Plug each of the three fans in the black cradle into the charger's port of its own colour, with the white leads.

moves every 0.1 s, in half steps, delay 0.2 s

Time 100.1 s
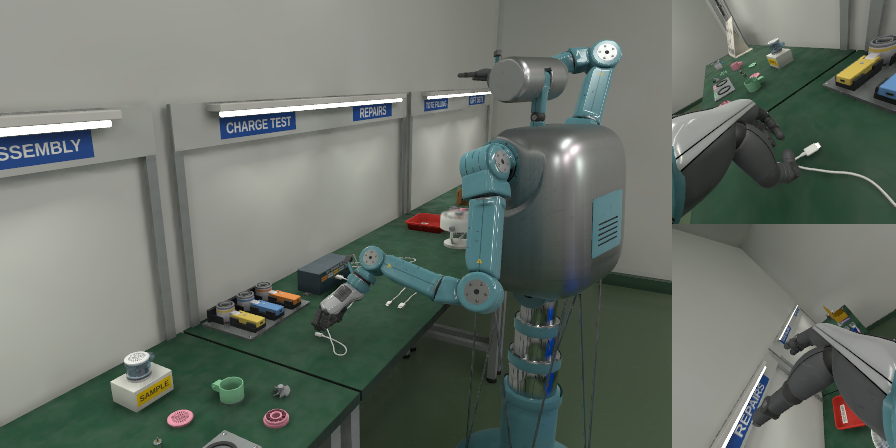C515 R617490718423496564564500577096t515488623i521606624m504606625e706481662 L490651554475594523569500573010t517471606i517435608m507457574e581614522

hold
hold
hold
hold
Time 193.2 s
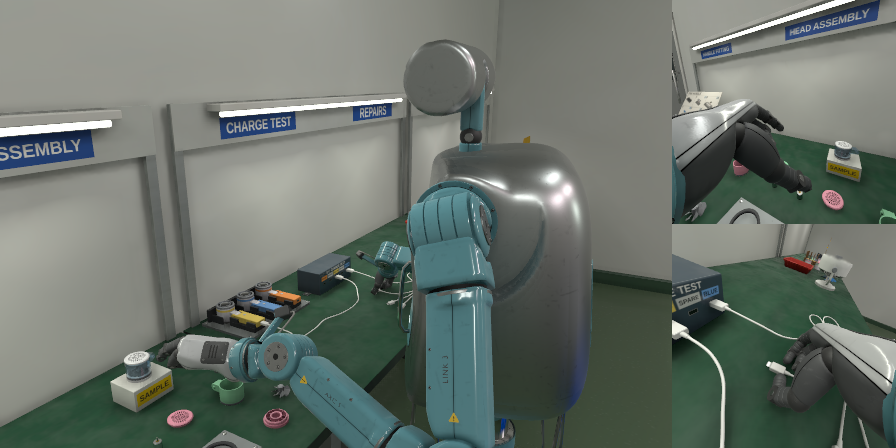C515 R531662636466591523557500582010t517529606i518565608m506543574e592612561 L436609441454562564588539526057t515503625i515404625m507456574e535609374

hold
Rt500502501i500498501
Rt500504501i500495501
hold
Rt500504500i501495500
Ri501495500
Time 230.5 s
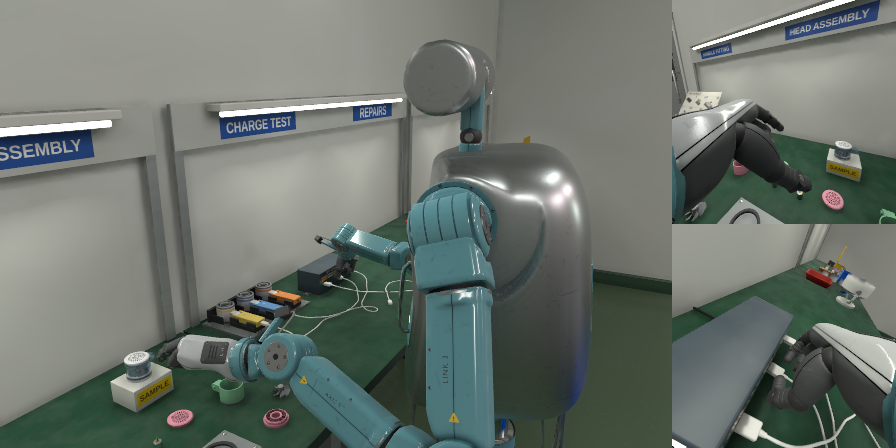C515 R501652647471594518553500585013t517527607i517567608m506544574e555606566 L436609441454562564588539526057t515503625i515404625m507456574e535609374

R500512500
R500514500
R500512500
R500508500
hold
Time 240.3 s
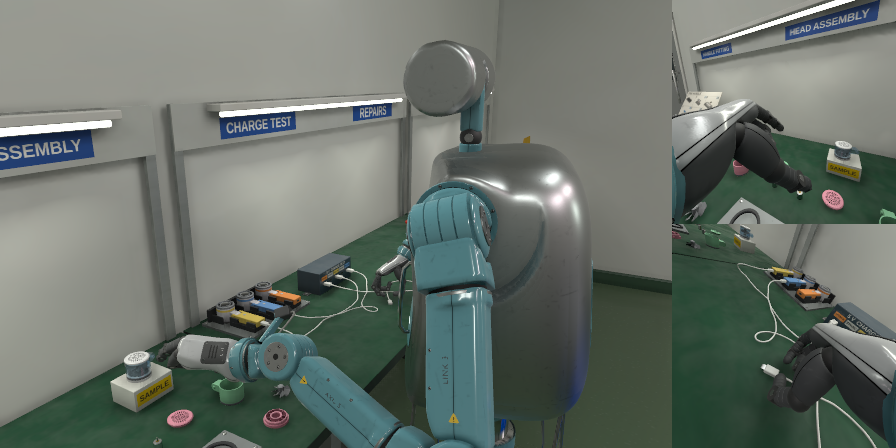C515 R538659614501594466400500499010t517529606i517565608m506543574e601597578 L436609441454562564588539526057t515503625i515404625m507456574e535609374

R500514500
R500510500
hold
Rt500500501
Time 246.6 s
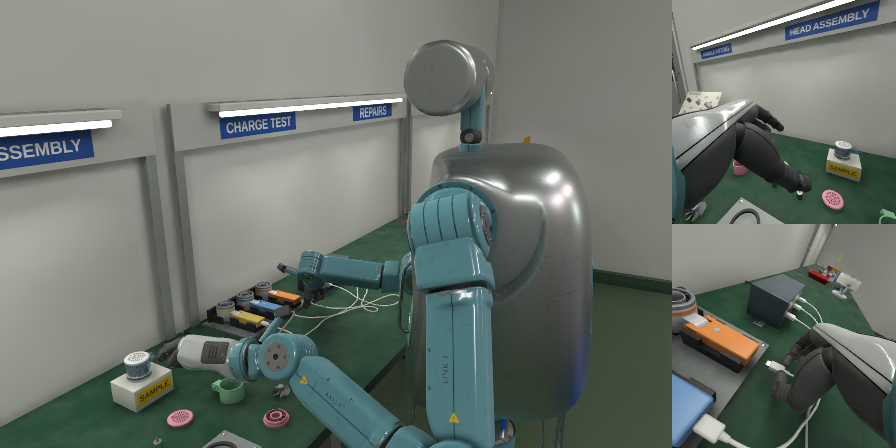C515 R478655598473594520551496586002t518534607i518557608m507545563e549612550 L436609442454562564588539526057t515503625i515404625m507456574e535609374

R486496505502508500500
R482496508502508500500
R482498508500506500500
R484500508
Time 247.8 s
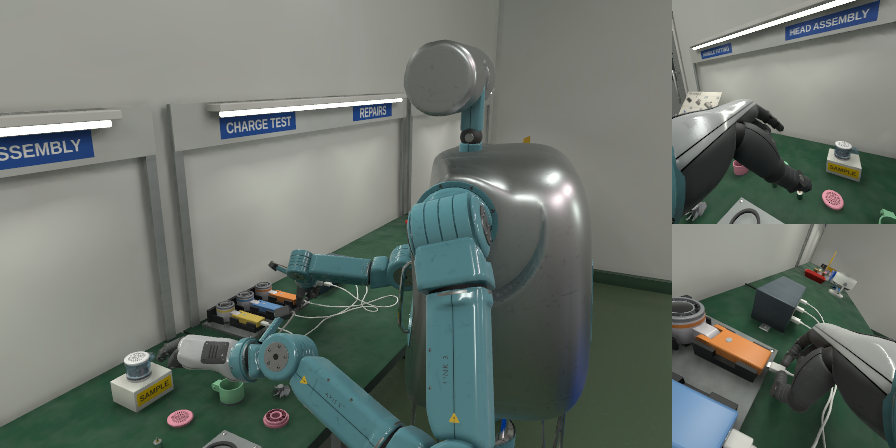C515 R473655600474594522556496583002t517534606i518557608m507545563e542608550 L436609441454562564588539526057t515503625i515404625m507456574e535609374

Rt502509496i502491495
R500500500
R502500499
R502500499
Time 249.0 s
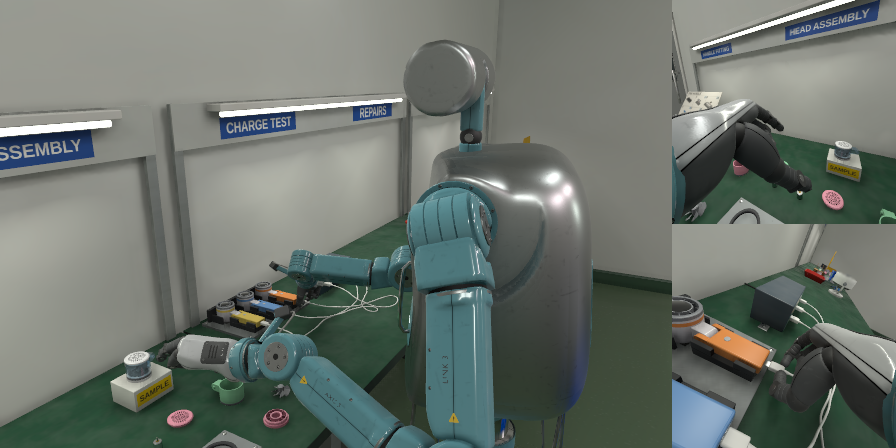C515 R474655600474594522555496583002t519534607i519557608m507545563e543609550 L436609441454562564588539526057t515503625i515404625m507456574e535609374

R495500503
R495498503
R495498503t501504498
Rt501505498i501494497
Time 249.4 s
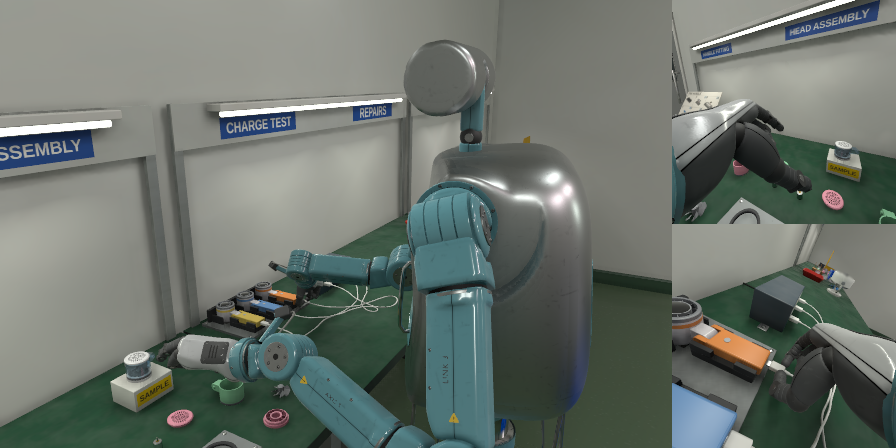C515 R473655600475594523557496582002t519534606i518557608m507545563e541608550 L436609441454562564588539526057t515503625i515404625m507456574e535609374

Rt500506498
Rt501507497i502493496m500500499
Rt501508497i502492496
Rt501509496i501491495
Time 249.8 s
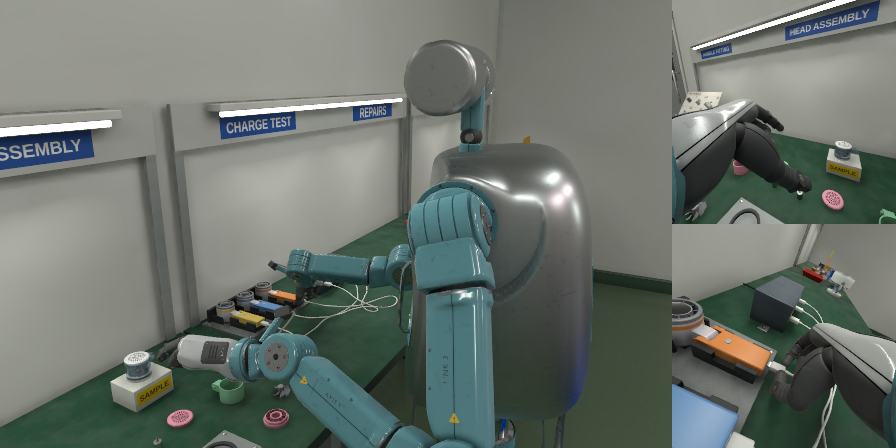C515 R473655600475594523557496582002t518534606i518557608m507545563e541608550 L436609441454562564588539526057t515503625i515404625m507456574e535609374

R500502500i501491495
R500502498
R502502499t501507497i501492496
Rt501506497i501493496
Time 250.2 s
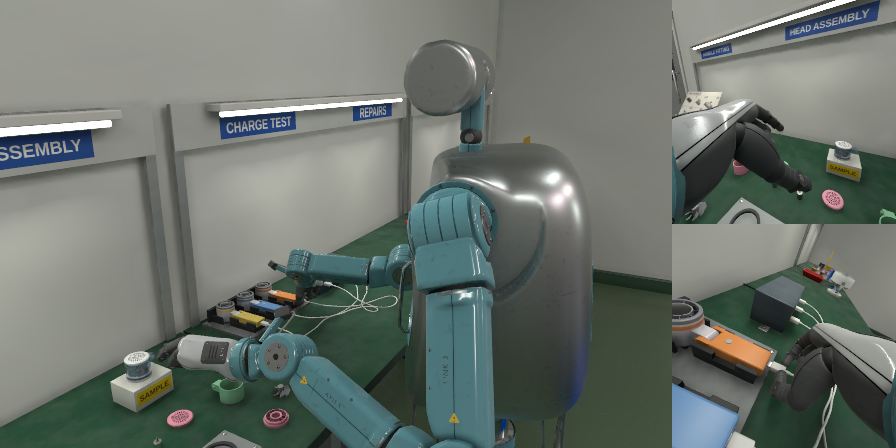C515 R473655600475594523557496582002t518534606i518557608m507545563e541608550 L436609441454562564588539526057t515503625i515404625m507456574e535609374

Rt501503499i501495498
R498500501
R495500503m500500501
hold
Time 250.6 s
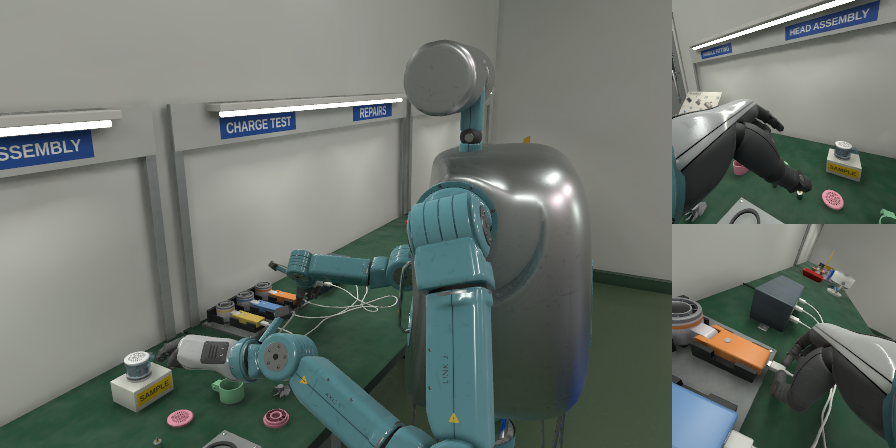C515 R473655600475594523557496582002t519534606i518557608m507545563e542608550 L436609441454562564588539526057t515503625i515404625m507456574e535609374

Rt501505498i501495497
Rt501506497i501494496
Rt501507497i501493496m500500499
hold
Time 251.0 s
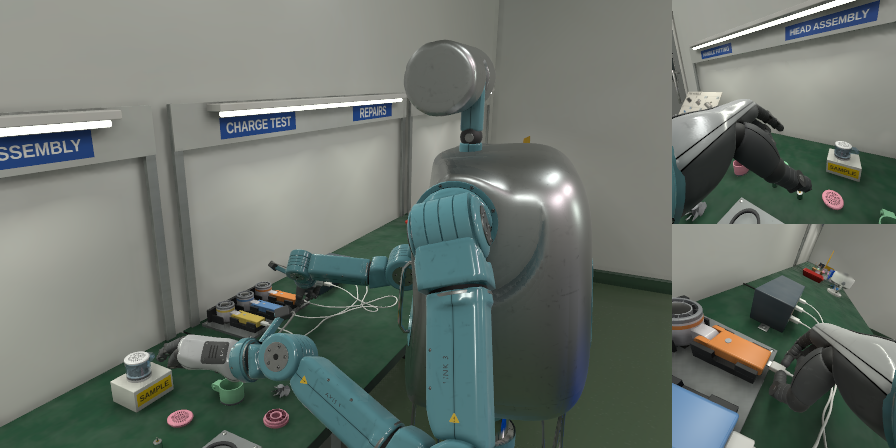C515 R473655600475594523557496582002t519534606i518557608m507545563e541608550 L436609441454562564588539526057t515503625i515404625m507456574e535609374

Rt501511495i502490494m500500501
Rt502519489i504483488
Rt503525483i505477482
R495500503500502500500i506477482
R493500503t504526483i506476482m500500499
R491498504498504500500
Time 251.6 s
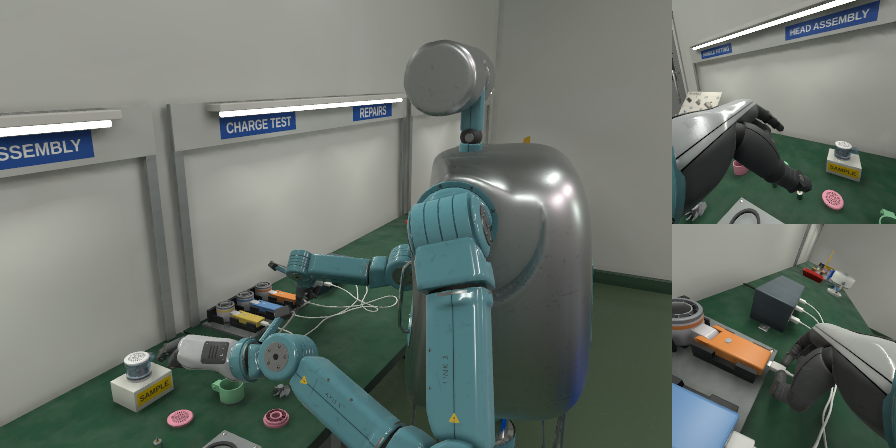C515 R473655600475594523557496582002t519534606i519557608m507545564e541608550 L436609441454562564588539526057t515503625i515404625m507456574e535609374

R488498505499504498500i506476481
R488498507
R488498509500502500500
hold
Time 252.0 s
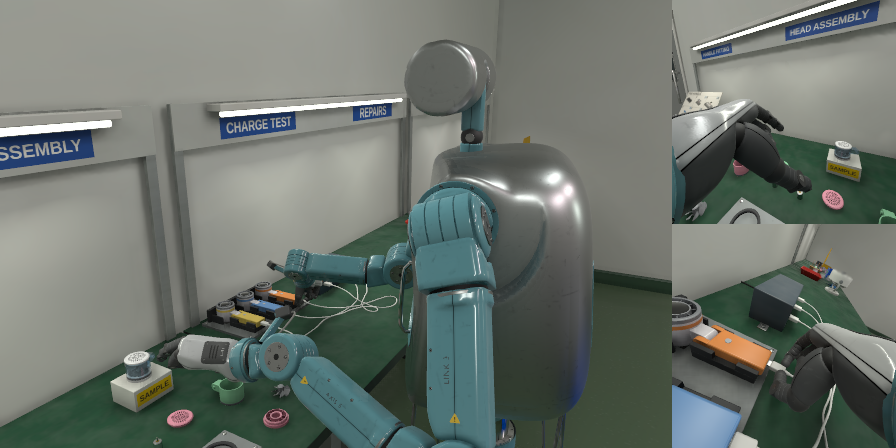C515 R472655600477595522559495581002t518534607i518557608m507545563e539606550 L436609441454562564588539526057t515503625i515404625m507456574e535609374

hold
R492496508497498495500
R491496510496498493500
R491498510501498504500
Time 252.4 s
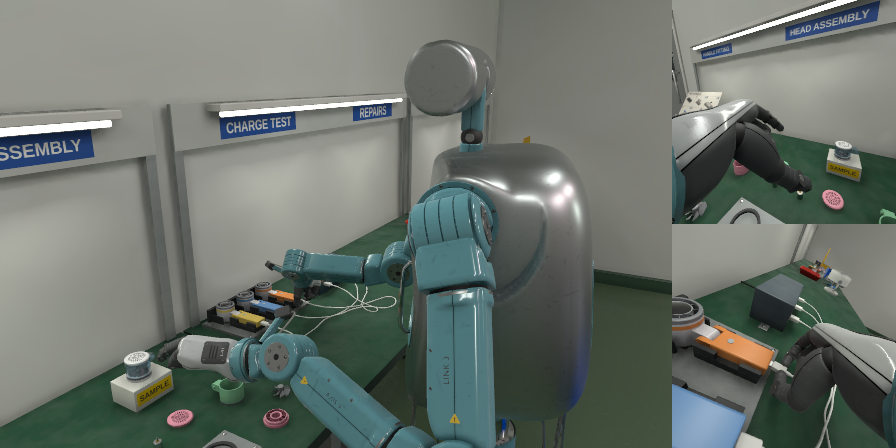C515 R472655600477595522559496580002t518534607i519556608m507545563e537605550 L436609441454562564588539526057t515503625i515404625m507456574e535609374

R491498510508498516500
R491498510503498505500
R491496510494498490500
R492496508499498498500
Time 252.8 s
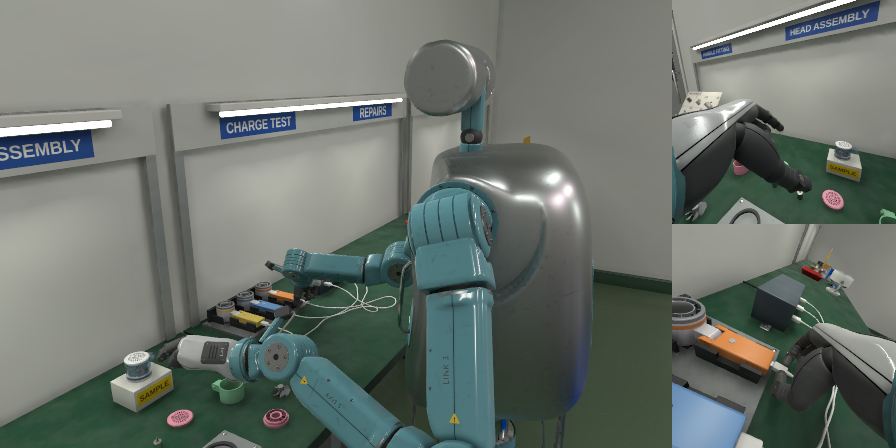C515 R472655601474594523558496581001t518534607i519556608m507545563e539606550 L436609441454562564588539526057t515503625i515404625m507456574e535609374

R494496509507496514500
R494496509504496511500
R494494509499498498500
R494494509497500493500
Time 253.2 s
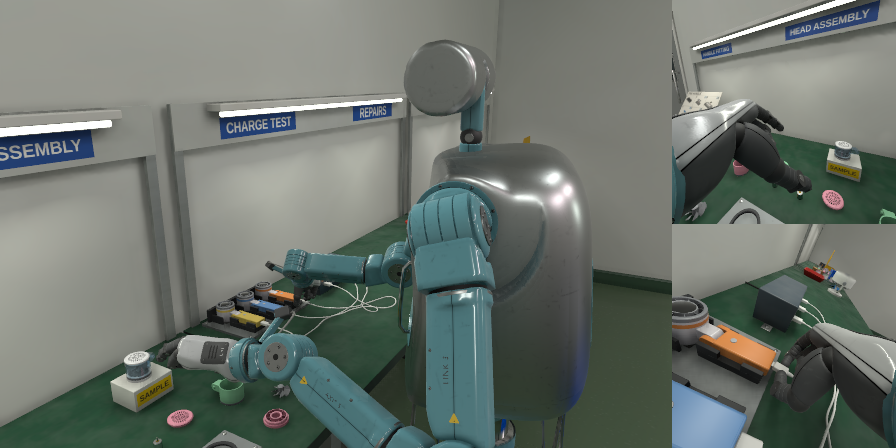C515 R471655601473594522556497583001t518534607i519556608m507545563e540607550 L436609441454562564588539526057t515503625i515404625m507456574e535609374

R494496509499500498500
hold
hold
R492496508497500495500
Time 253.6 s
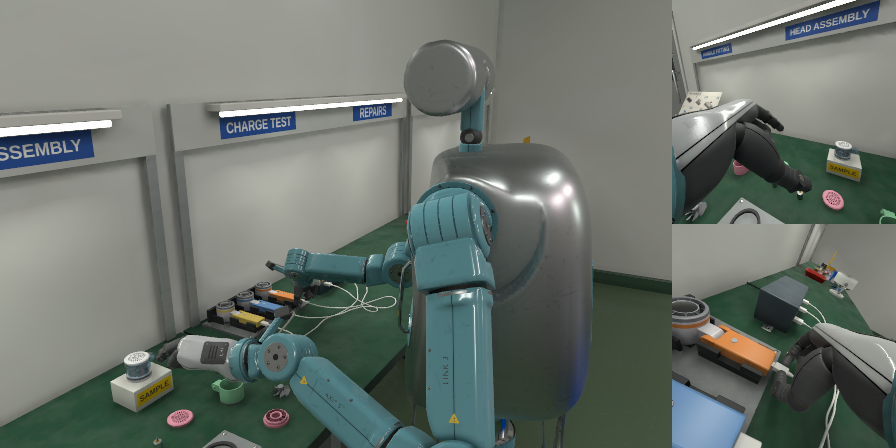C515 R471655601476595521556496583001t518534607i519556608m507545563e539606550 L436609441454562564588539526057t515503625i515404625m507456574e535609374

R492496508494500492500
R492496508501500504500t505526481i506478482
R492496508508500516500
R491496510503498507500
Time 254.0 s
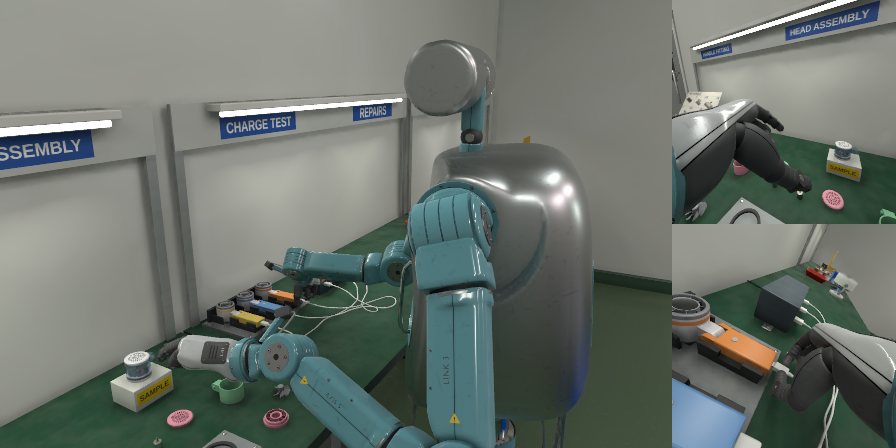C515 R471655601479596518556496583001t518534607i519556608m507545563e538606551 L436609441454562564588539526057t515503625i515404625m507456574e535609374

R489494510492498490500
R489494510498500500500
R491496510507500514500t503526482
R491496510504500511500
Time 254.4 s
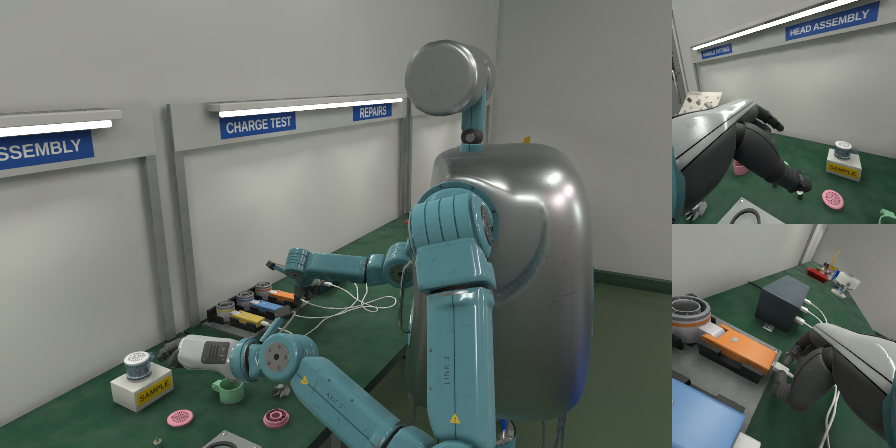C515 R471655601478596518555497584001t518534607i519556608m507545563e539606551 L436609441454562564588539526057t515503625i515404625m507456574e535609374

R489494510498500500500
R489494510497500495500
hold
R493496504t508523485
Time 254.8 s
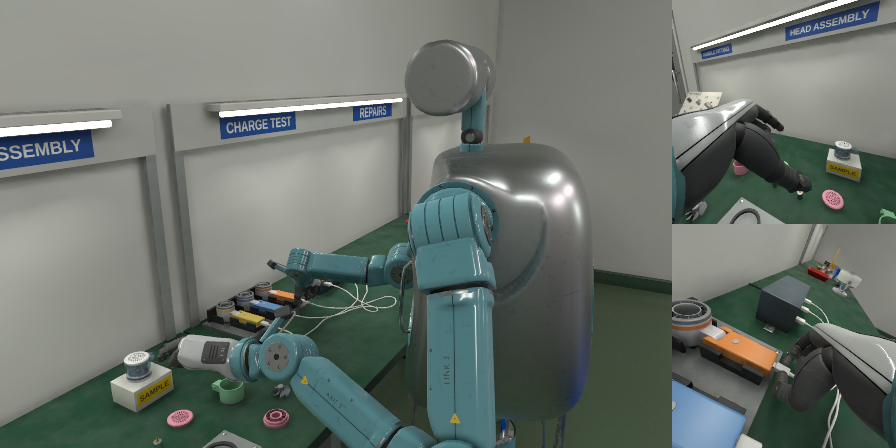C515 R471655602474595520555497583000t515535606i518556608m507545563e539606551 L436609441454562564588539526057t515503625i515404625m507456574e535609374

hold
hold
R492498500500504500500t509519488i505480485m500500499
R492498498500510500500t508516492i504483489
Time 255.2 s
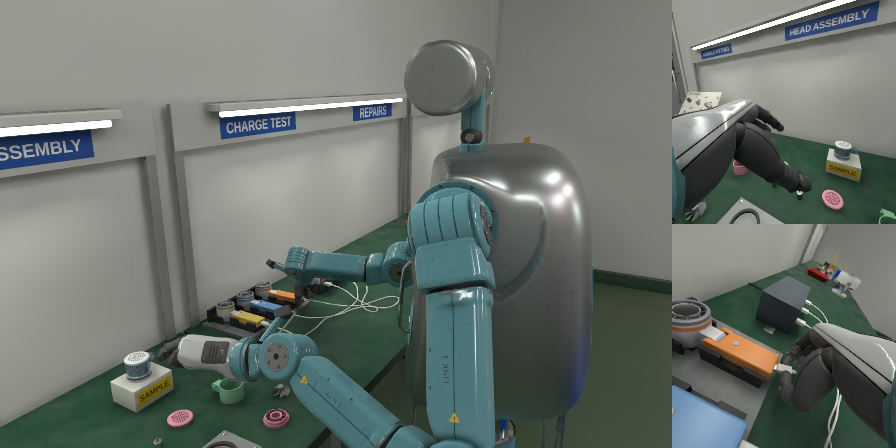C515 R471655602475595520555497583000t513537605i519556608m507545563e539606551 L436609441454562564588539526057t515503625i515404625m507456574e535609374

R492498498500512500500t508513494i503486491
R492500498500512502500t508511495i503487492
R492500500500512502500t507510495i502489493
R492498500500512500500t507510496
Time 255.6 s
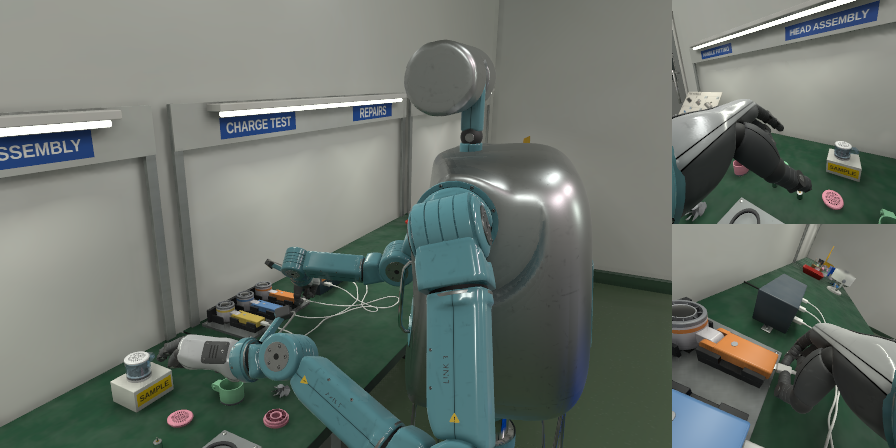C515 R471655602476595521560497580000t514536605i519556608m507545562e536604550 L436609441454562564588539526057t515503625i515404625m507456574e535609374

Rt506509496i501490494
Ri498490493
Rt506508497
Ri501491495
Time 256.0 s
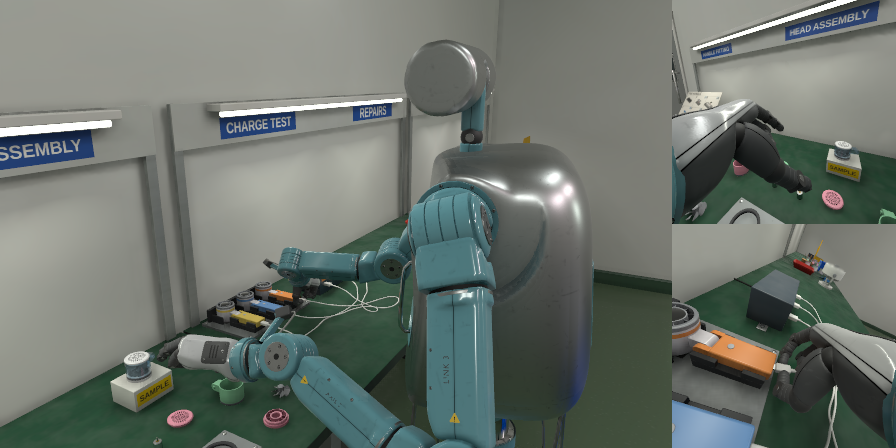C515 R471655602478595522566498575000t515536605i521556608m507545562e534603549 L436609441454562564588539526057t515503625i515404625m507456574e535609374

R493498503t507508497
hold
R495498503
R496498501
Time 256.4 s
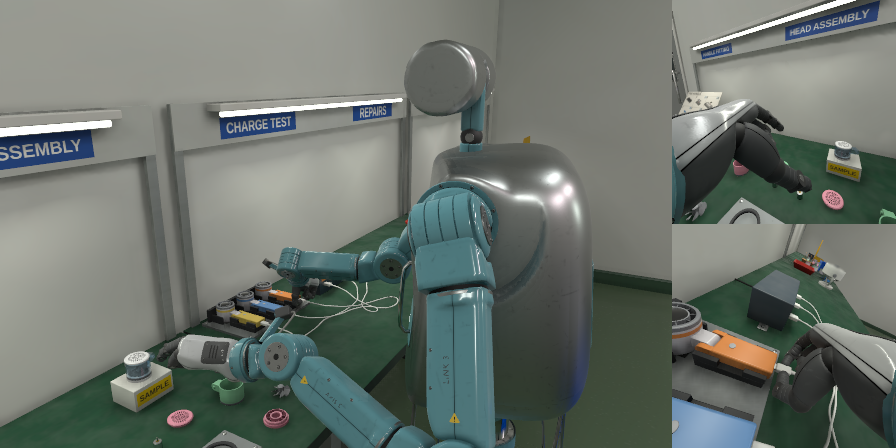C515 R471655601478595522565498576001t516535606i519556608m507545562e534603549 L436609441454562564588539526057t515503625i515404625m507456574e535609374

R498500501
Rt502504498i501496498
Rt499500500i500499500
Rt499499500i500501500
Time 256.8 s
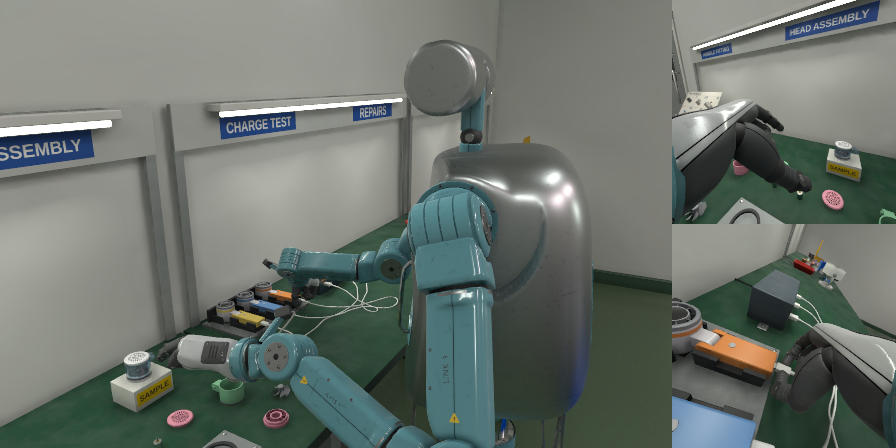C515 R471655601477595522565498576001t517534606i519556608m507545562e534603549 L436609441454562564588539526057t515503625i515404625m507456574e535609374

Rt500498500i500501500
Rt501497500i500502499
Rt501497500i500502499
Rt500494500i499507499m500499504
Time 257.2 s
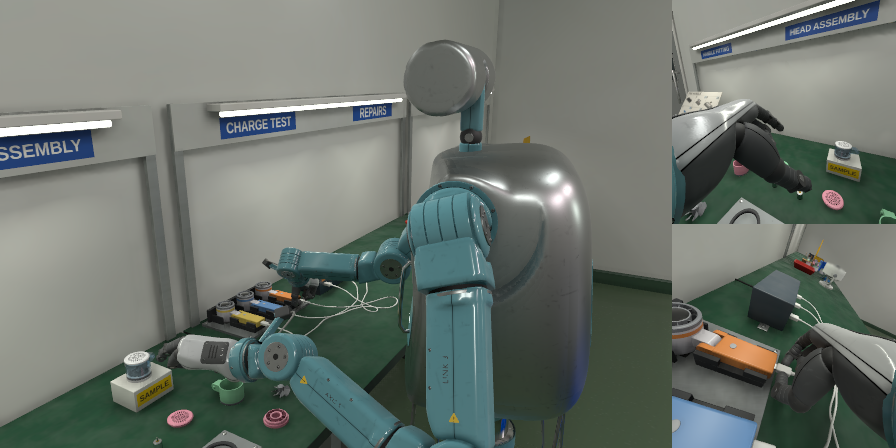C515 R470655602477595523565498576004t516533606i518558608m507545562e534603549 L436609441454562564588539526057t515503625i515404625m507456574e535609374

Rt500497500i499506500m500499506
Rm500500506
Rt501501500m500500506
Rm500500506
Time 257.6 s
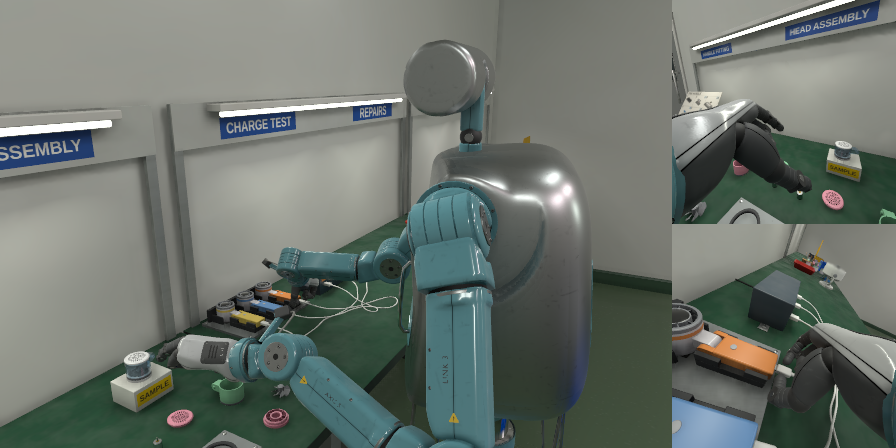C515 R470655602477595523565498576012t516528606i518565608m507544567e534603549 L436609441454562564588539526057t515503625i515404625m507456574e535609374

R502500499
hold
hold
Rm500500501
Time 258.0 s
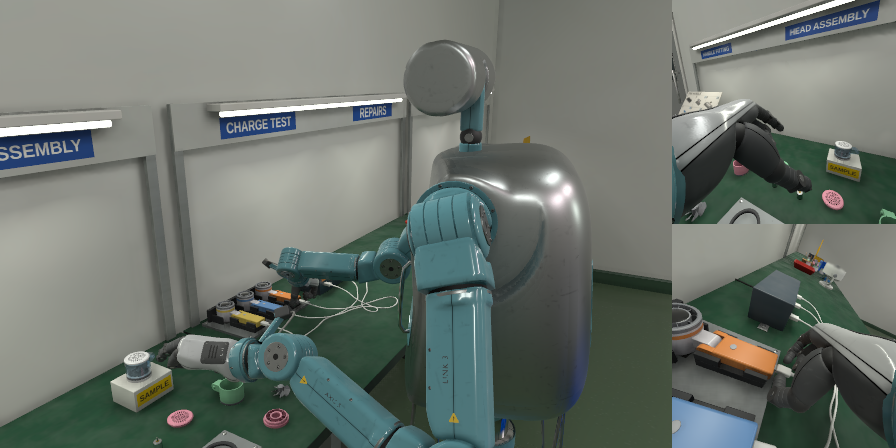C515 R471655601477595523565498576011t517528606i517565608m507544573e534603549 L436609441454562564588539526057t515503625i515404625m507456574e535609374

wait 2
R502502499503494507500
R507504497507488514500e548532505
R511506496510486519500e559534512
R510506494508486516500e556526517
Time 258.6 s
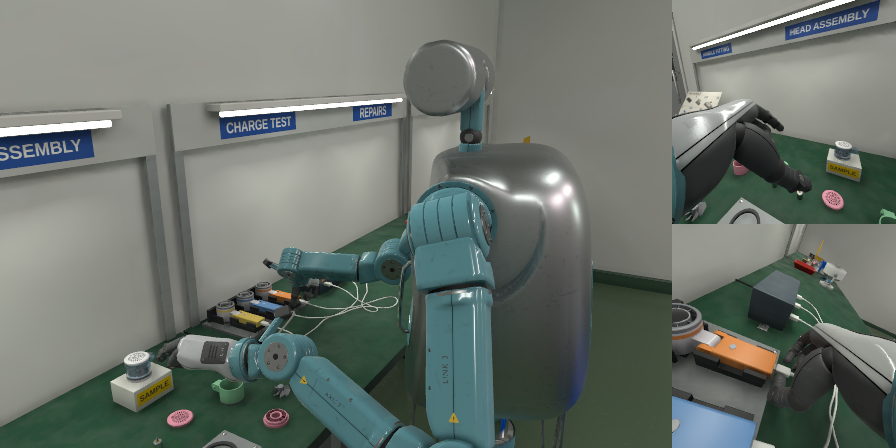C515 R471655601474594523563499577011t517529606i517565608m507544574e539606550 L436609441454562564588539526057t515503625i515404625m507456574e535609374

R505504495504492509500
hold
R500500500500500502500
R500500500t500503500i500497500
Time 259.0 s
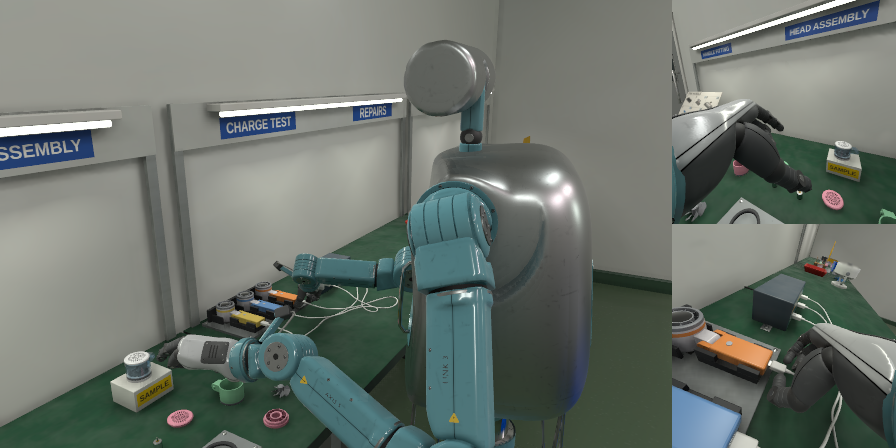C515 R472656600463590525557500582011t517529606i517565608m507544574e546610552 L436609442454562564588539526057t515503625i515404625m507456574e535609374

Rt500505500i500495500
hold
Ri500495500
Ri500495500
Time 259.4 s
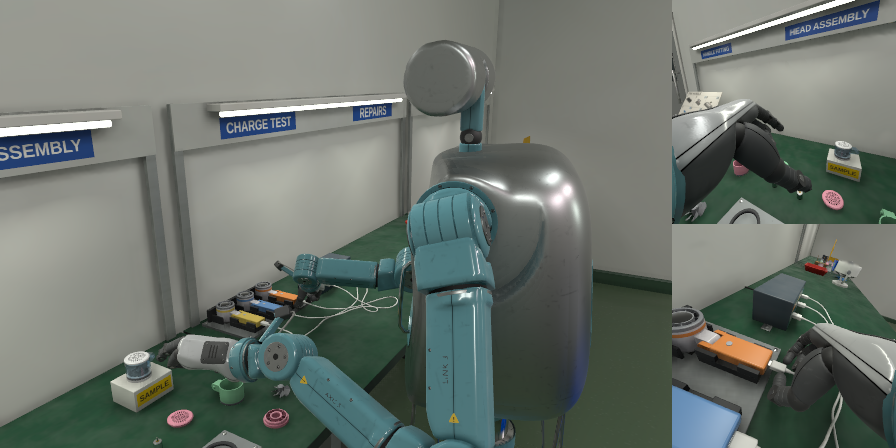C515 R472656601463589525557501582006t517532607i518562608m507544574e546610552 L436609441454562564588539526057t515503625i515404625m507456574e535609374

Rt500502500i501495500
Rt501502498i501496498
Rt502512493i503488492m500500497
Rt503521486i504481485
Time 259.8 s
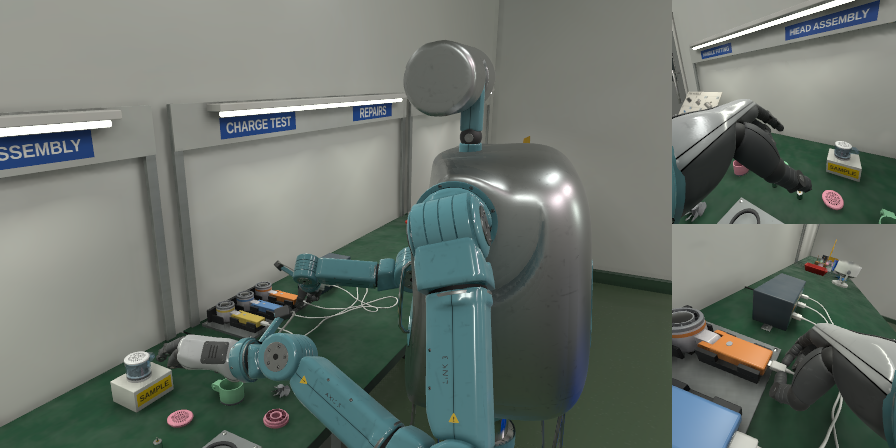C515 R472656601463589525557501582002t517533607i518558609m507544574e546610552 L436609442454562564588539526057t515503625i515404625m507456574e535609374

Rt503522485i503479483m500500497
Rt503523485i501477483m500500497
Rt504524485m500500497
R498500501500500498500m500500497e497494512
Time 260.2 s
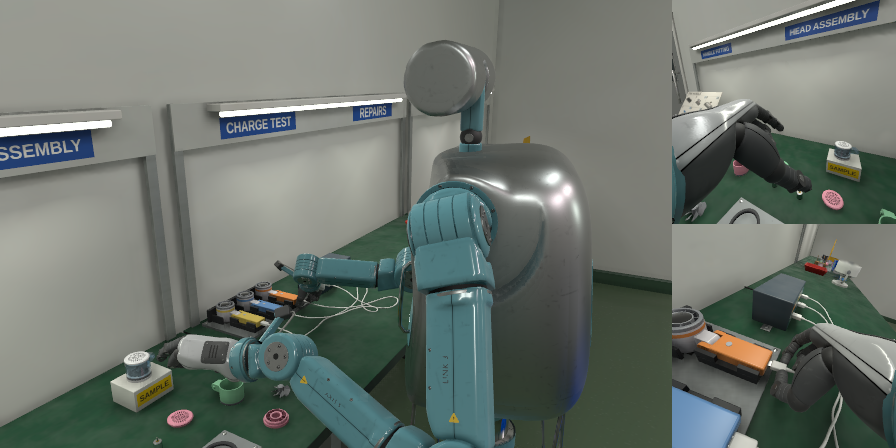C515 R472656600463589525557501582000t517535605i519557608m507544571e546610552 L436609441454562564588539526057t515503625i515404625m507456574e535609374

R498498501494502492500t504523484i505478484m500500497e485484519
R495494503488506489500
R493494504485510486500m500500497
R493494504486510489500
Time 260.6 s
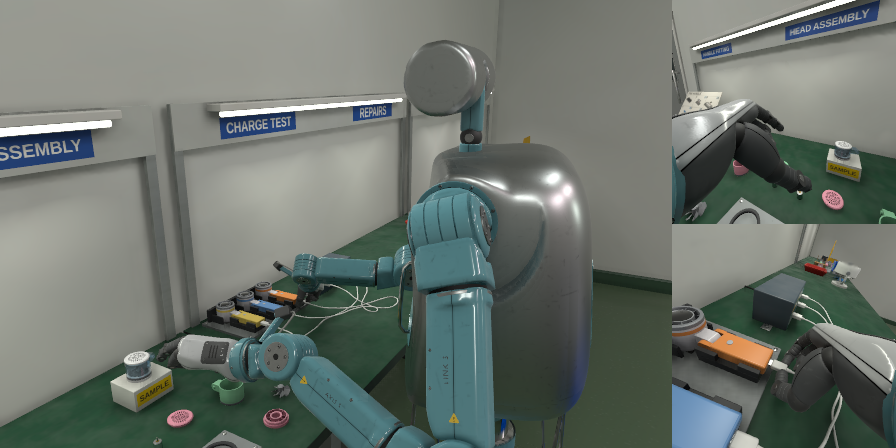C515 R472656600466591523558501581000t517536606i519556607m507544567e544607554 L436609441454562564588539526057t515503625i515404625m507456574e535609374

R490494506489510495500m500500497
R490496506494510501500
R490498508498508501500
R490498508498506501500m500501499
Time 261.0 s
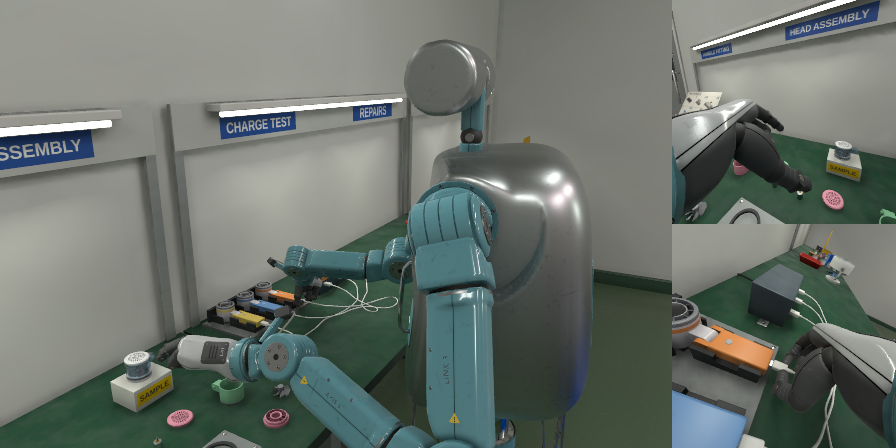C515 R472655600474595517564504576000t516536606i519556607m507544564e538604554 L436609441454562564588539526057t515503625i515404625m507456574e535609374

hold
hold
hold
R490498508501500504500
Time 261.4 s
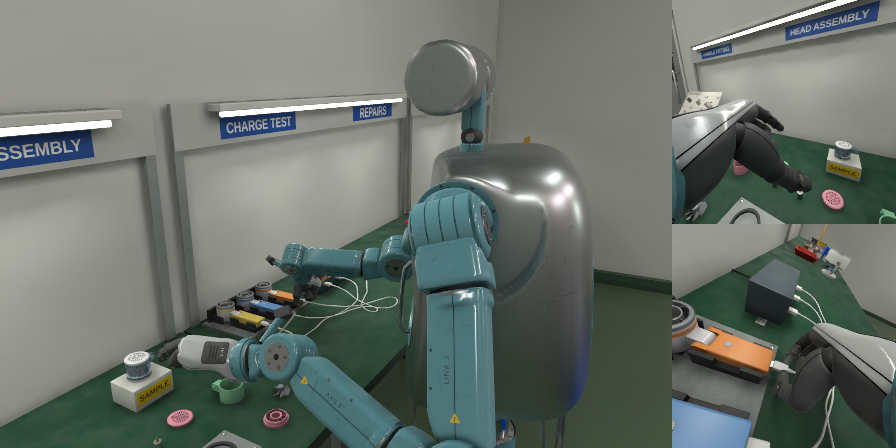C515 R472655600474595516567506574000t516536606i519556607m507545562e537603554 L436609441454562564588539526057t515503625i515404625m507456574e535609374

R490498508501500506500
R488498509501500506500
R488498509501500506500
R488498509
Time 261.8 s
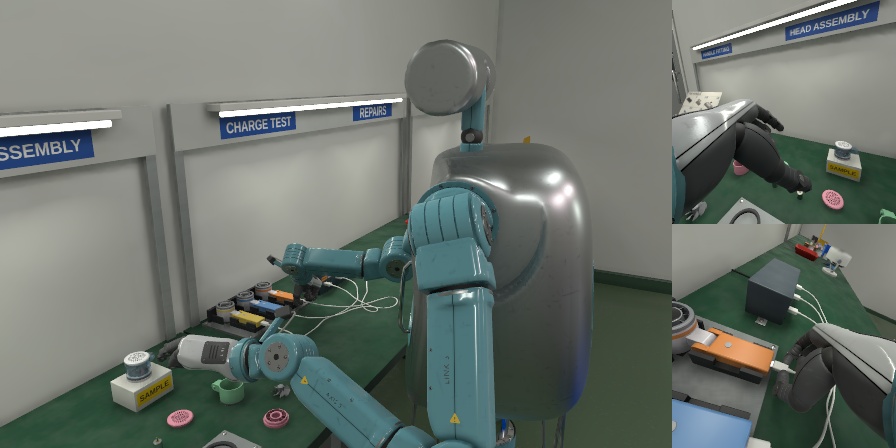C515 R471656600472594516567507574000t515536605i519556607m507545562e538604554 L436609441454562564588539526057t515503625i515404625m507456574e535609374

R488496509501500504500
R490496508
hold
hold
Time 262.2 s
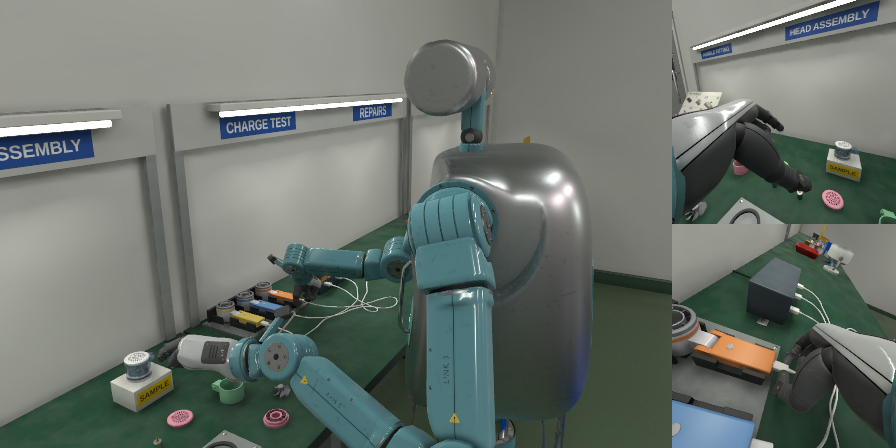C515 R471656601469594517567509574000t515536605i519556607m507545562e538604554 L436609441454562564588539526057t515503625i515404625m507456574e535609374

hold
R490496508
R489496510501498502500
R488496509501496502500
hold
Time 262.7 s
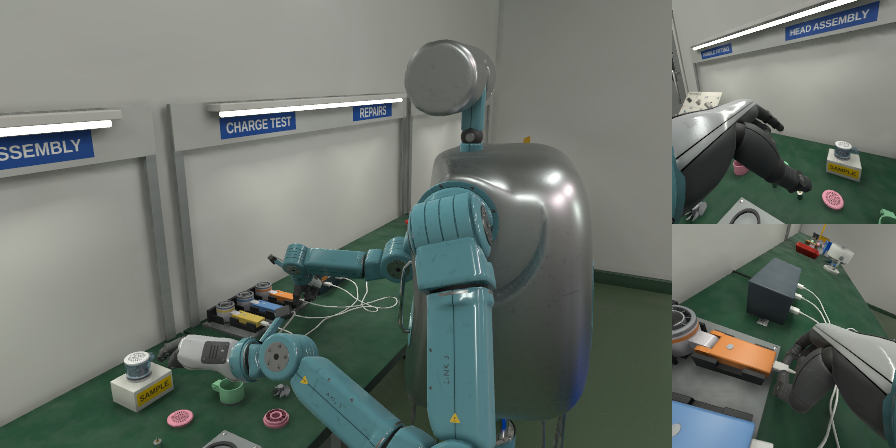C515 R471656601469594517567509574000t515536605i519556607m507545562e538604554 L436609441454562564588539526057t515503625i515404625m507456574e535609374

R488496509t508523484i505478485
hold
hold
R493498504t506523484i505478484
